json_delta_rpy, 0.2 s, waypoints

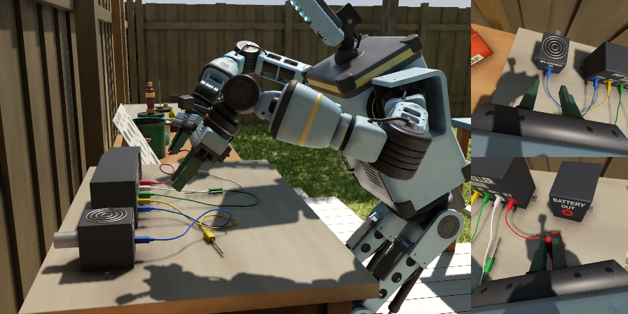R 632 -103 941, 53 33 -78, 50 -87 -2, 12. L 648 452 1009, 61 0 -79, 0 -100 -1, 40. Base. Camera 688 1341 1281, -17 -96 -25, -99 17 0

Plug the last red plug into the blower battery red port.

{"right": {"position": {"x": 23.9, "y": -1.8, "z": 0.6}, "rotation": {"roll": 0.1, "pitch": 0.5, "yaw": -18.6}, "grip": 0.00}, "left": {"position": {"x": 0.0, "y": -0.1, "z": -0.2}, "rotation": {"roll": 0.0, "pitch": -0.1, "yaw": -0.3}, "grip": 0.35}, "base": {"forward": 0.2, "left": 0.0, "turn_left": 0.0}}
